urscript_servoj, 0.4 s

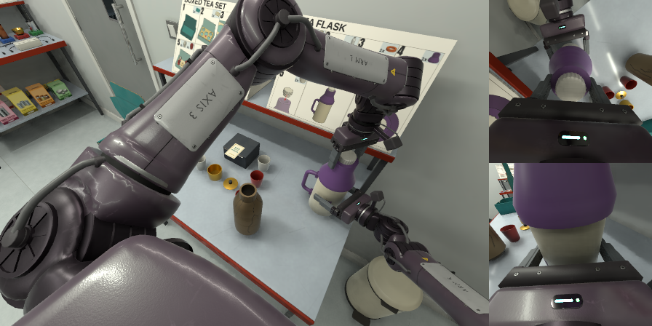R joints 61 9 -115 42 27 35 82, 621 110 92, 24 95 -20, 97 -25 1, 99. L joints 115 4 -138 62 -59 42 -152, 621 108 240, 0 0 -100, -85 52 0, 69. Torso joints 850. Base. Head 41 48. Camera 116 52 699, 50 44 -75, 66 -75 0
servoj([1.0692, 0.1593, -2.0124, 0.7319, 0.4709, 0.6152, 1.4337]) # right
rq_move(24) # right
servoj([2.0003, 0.0755, -2.4021, 1.0831, -1.0284, 0.7338, -2.6604]) # left
rq_move(96) # left
set_torso([0.850])
set_base([0.000, 0.000, 0.0000])
set_head([0.7166, 0.8375])

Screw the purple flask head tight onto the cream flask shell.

servoj([1.0675, 0.1564, -2.0134, 0.7258, 0.4657, 0.6181, 1.4352]) # right
rq_move(47) # right
servoj([1.9977, 0.0755, -2.4016, 1.0829, -1.0268, 0.7322, -2.6580]) # left
rq_move(61) # left
set_base([0.000, 0.000, 0.0001])
